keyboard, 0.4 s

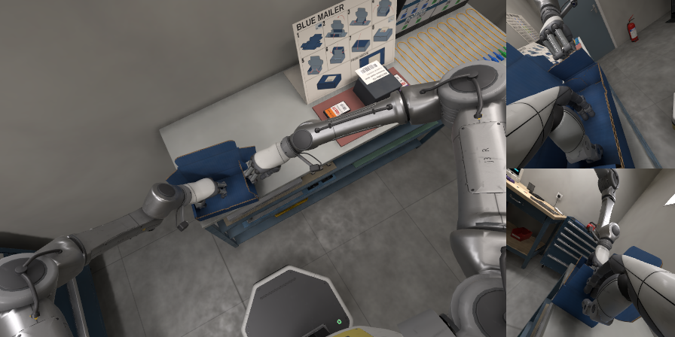R -38 813 285, -30 95 -10, -90 -32 -30, 10, tips 17 38 131, 24 64 133, 7 64 132, -11 44 70. L -202 887 233, 0 100 1, -82 0 -58, 54, tips 13 -15 134, 25 -85 136, 7 -87 136, -11 -44 72. Base. Camera 1786, -6 93 36, 100 7 0

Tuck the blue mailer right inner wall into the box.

R> a11 f5 s4 k1 j4 z14 thumb -2 -24 10 index 2 14 5 middle 1 18 7 ring 0 0 3 L> z2 index 0 -2 0 middle -1 1 0
